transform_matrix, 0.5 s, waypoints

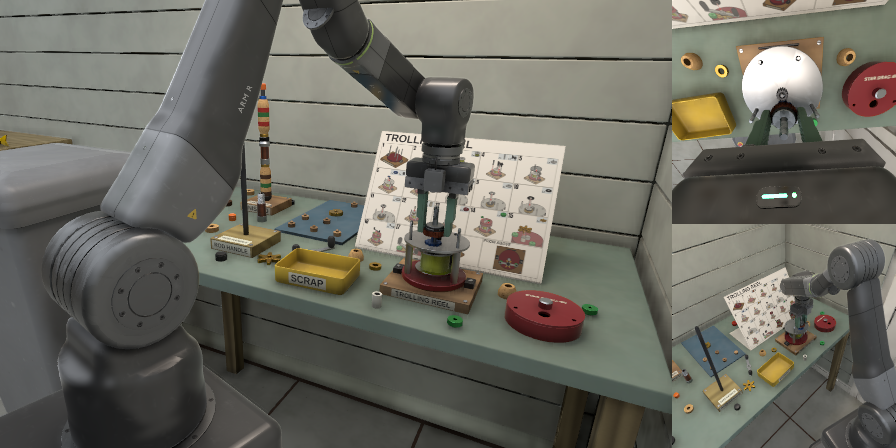R 600 -57 136, 0 0 -100, 28 -96 0, 38. Base. Camera -113 -454 417, 70 63 -33, 67 -74 2
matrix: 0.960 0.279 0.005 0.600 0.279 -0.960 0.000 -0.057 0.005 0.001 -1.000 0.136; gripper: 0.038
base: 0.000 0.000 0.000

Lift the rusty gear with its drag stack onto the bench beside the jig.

matrix: 0.960 0.279 0.004 0.600 0.279 -0.960 0.000 -0.057 0.004 0.001 -1.000 0.143; gripper: 0.000
